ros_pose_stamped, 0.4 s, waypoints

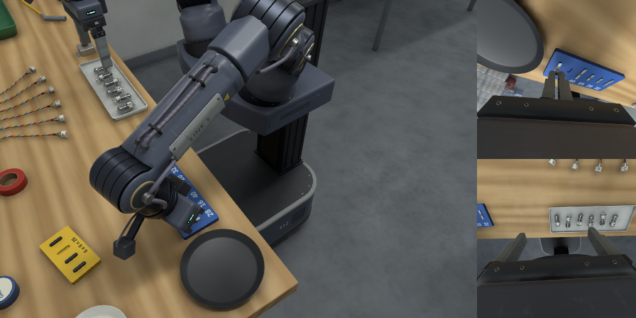R 445 5 991, 0 0 -100, 0 -100 0, 110. L 472 411 852, -42 -14 -90, 31 -95 0, 5. Camera 632 780 1431, -41 -54 -74, -80 60 0
right_pose: {position: {x: 0.4454, y: 0.0050, z: 0.9906}, orientation: {x: 1.000, y: 0.000, z: -0.001, w: 0.001}}
right_gripper: {position: 0.1100}
left_pose: {position: {x: 0.4720, y: 0.4107, z: 0.8519}, orientation: {x: 0.962, y: 0.155, z: -0.222, w: 0.036}}
left_gripper: {position: 0.0047}

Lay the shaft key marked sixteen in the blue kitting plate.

right_pose: {position: {x: 0.4454, y: 0.0049, z: 0.9905}, orientation: {x: 1.000, y: 0.000, z: -0.001, w: 0.000}}
left_pose: {position: {x: 0.4612, y: 0.3825, z: 0.8425}, orientation: {x: 0.974, y: 0.025, z: -0.225, w: 0.006}}
left_gripper: {position: 0.0000}
